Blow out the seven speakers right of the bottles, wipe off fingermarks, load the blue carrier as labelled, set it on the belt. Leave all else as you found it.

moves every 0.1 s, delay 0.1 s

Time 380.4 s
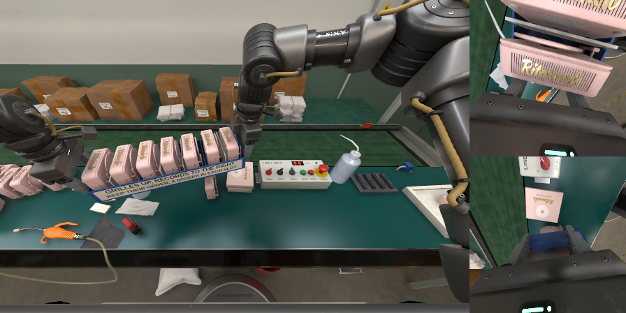C546 R508591351491599509529512405069e570510321 L401591318502599513529512405069e355517268 E500546

R533495532501506500500e514501499 L527494553501506500500e535485543
R533496531501505500500e511502500 L528496551501505500500e536489542
R532496530501505500500e508503500 L528497550501505500500e537491540
R532497531501505500500e505503501 L528497551501505500500e540494539
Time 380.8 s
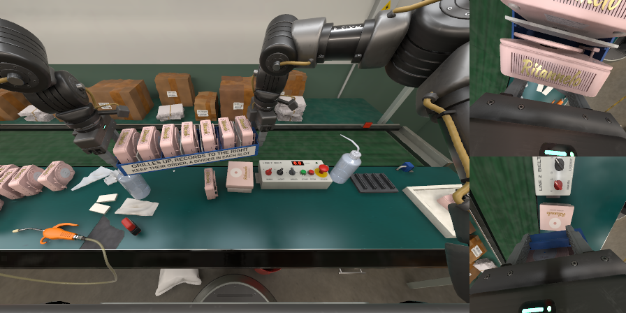C546 R520589363491599510522511403069e575510320 L411589339503599512522512403069e369510285 E500546

R531497532501505500500e502504502 L528496551501505500500e542497538
R531497532501505499500e498504502 L528496551501505500500e544500536
R531497531501505499500e495505503 L528496551501505500500e547504536
R531497530501505499500e491507504 L528497550501505500500e550507535
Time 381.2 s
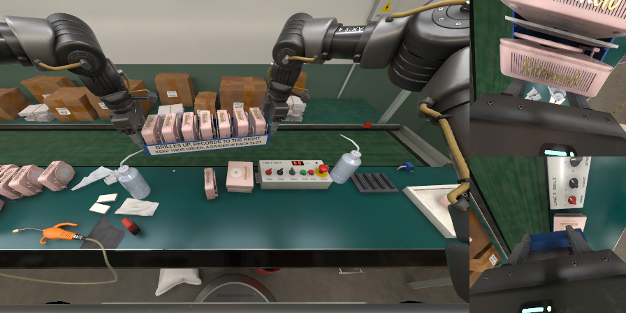C546 R533589377492599510515512402069e577512321 L422589361504599512515512402069e385509301 E500546

R531497531501505500500e487509505 L529497550501505500500e555508534
R530497532501505500500e481511507 L528497551501505500500e563509530
R530498531501506499500e475515508 L528497551501505501500e572514529
R527499527501506499500e473519509 L525499547501505501500e575521525
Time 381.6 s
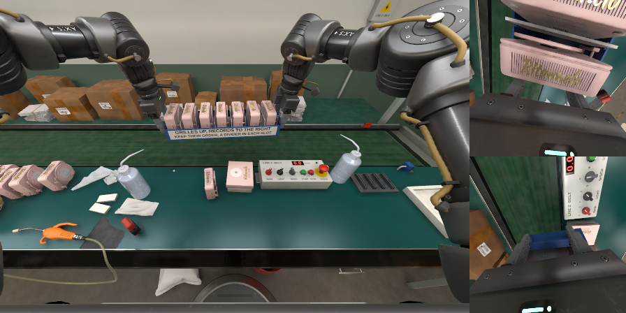C546 R545589390492599511508511401069e572516323 L434589382505599512507512401069e408512315 E500546

R524501524501505499500e473523509 L522502541501504501500e577532522
R517509518e481525508 L516509529501503501500e557534515
R510519511501502499500e492524507 L510518517e530530510
R503528504e499524507 L503527506
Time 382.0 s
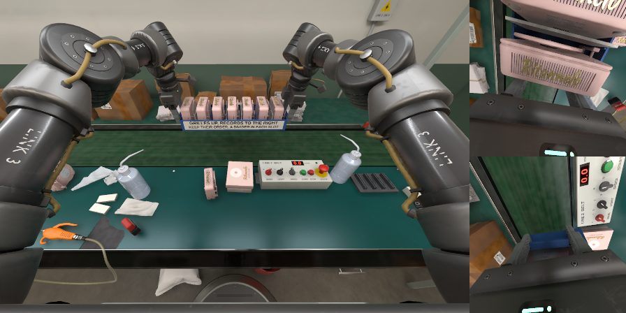C546 R555592401493599512502512401069e562525326 L443592399506599512502512401069e436524324 E500546

R499530500 L499530501
R498532497 L498531498
R499532497 L499531498
R499532497 L500531498
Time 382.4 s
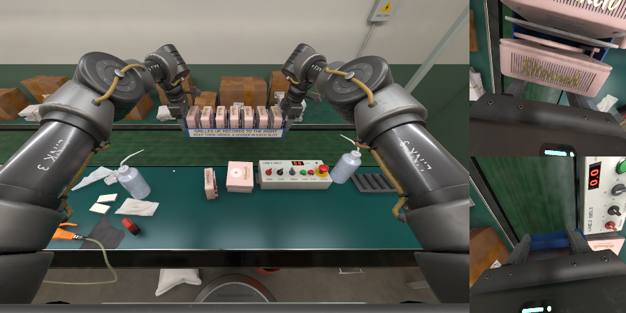C546 R556605402494599512501512401069e563534328 L444605401505599512501512401069e437533327 E500546

R499532497 L500532498
R498532498 L499532498
R497532498 L498532497
R498531498 L498531498
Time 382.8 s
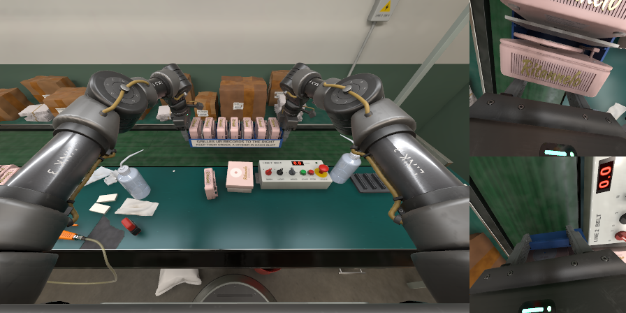C546 R556620402494599512501512401069e565543330 L444620401505599512501512401069e436541328 E500546

R498531497 L499531498
R498532498 L499531498
R498531498 L499531498
R498525498 L499525499
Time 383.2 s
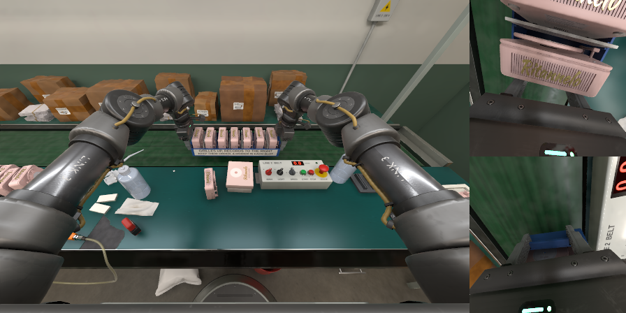C546 R556634402494599512501512401069e564552330 L444634401505599512501512401069e436551329 E500546

R498518498 L499518499
R498508499 L499507499
L499500498
R498496498
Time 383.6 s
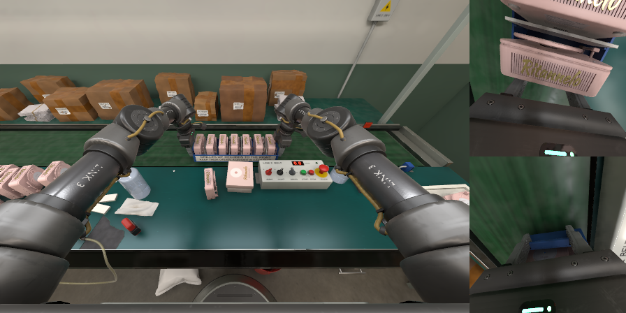C546 R556643402494599512501512401069e562560329 L444643401505599512501512401069e438559328 E500546

hold
hold
R498499499 L499499499
R498502499 L499502499
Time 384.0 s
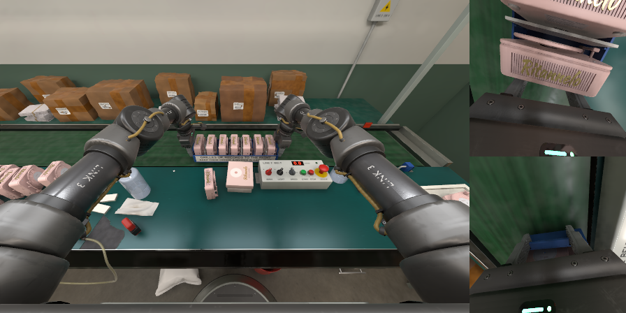C546 R556644402494599512501512401069e562560330 L444643401505599512501512401069e438559328 E500546

R498505498 L499504498
R498504498 L499504499
R499501498
R499502499500500500517 L499501499500500500517
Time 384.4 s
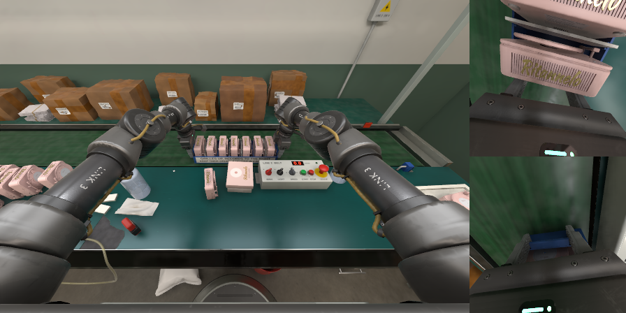C546 R556646402494599512501512401069e561562330 L444646401505599512501512401069e439561328 E500546

L499501499
R499502499
hold
hold
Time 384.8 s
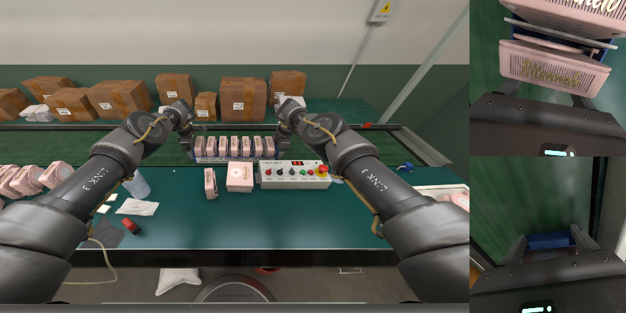C546 R556646403494599512501513401086e560563330 L444646402505599512501512401086e440562329 E500546

hold
hold
hold
hold
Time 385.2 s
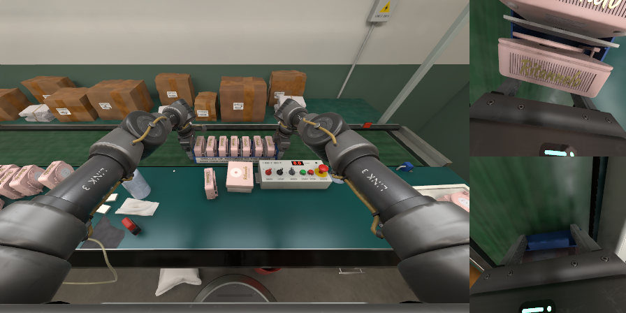C546 R556647403494599512501512401086e560563330 L444646402505599512501512401086e439562329 E500546

hold
R500494499 L500494499
R501487498 L499487498
R502478497 L498477497
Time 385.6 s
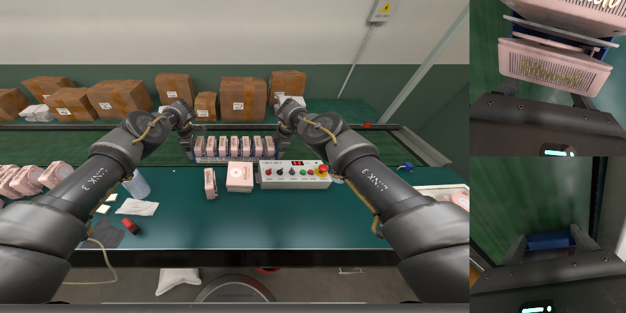C546 R556646402494599512501512401086e561563330 L444646401505599512501512401086e439561329 E500546

R502472495 L498472495
R500467493 L500467493
R500463489 L500464489
R499458483 L501458483
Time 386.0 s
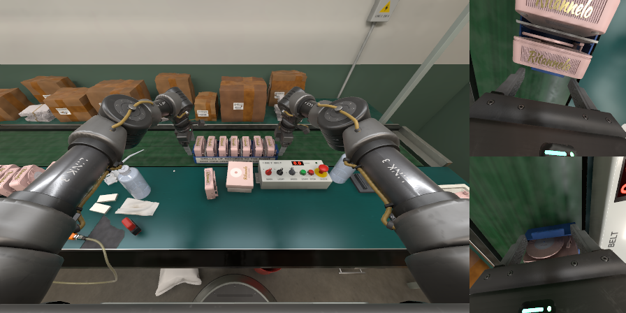C546 R556636401494599513501513401086e568552331 L443635400505599513501512401086e433551329 E500546

R499453475 L501453476
R499455466e544458487 L501455466
R499459459e545462483 L500459459
R499465454e543470481 L500465454
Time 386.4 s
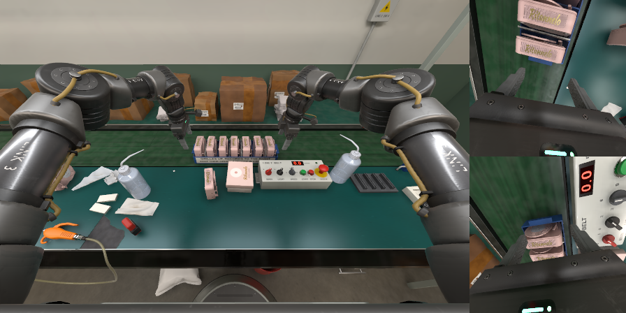C546 R556618392494599513501513401086e584536327 L444618391505599513501513401086e418534326 E500546

R499468453e537471480 L500468453
R500470452e532469478 L500470452
R500470451e527469478 L500470452e472472478
R500472454e521469477 L499472454e477473478
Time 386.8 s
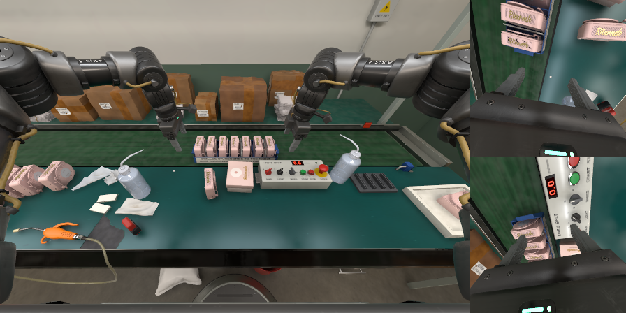C546 R556604373494599514501514401086e600523319 L444604372505599513501513401086e402522317 E500546

R500474459e517472479 L499474459e483473479
R500483470e511482485 L500482470e490477484
R500489481 L500489481e495483489
L500496492
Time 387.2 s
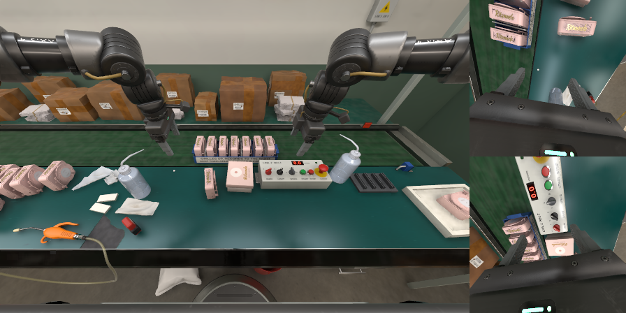C546 R556594357494599514501514401086e608513312 L444593357505599513501513401086e394512310 E500546

R500499498 L500500498
L500501500
hold
hold
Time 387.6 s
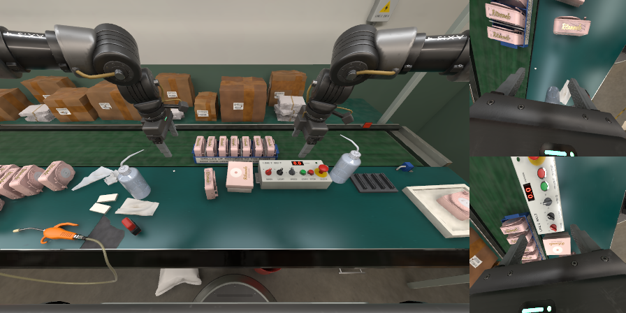C546 R556593355494599513501513401086e608511310 L444593354505599512501512401086e394510308 E500546

hold
hold
hold
hold
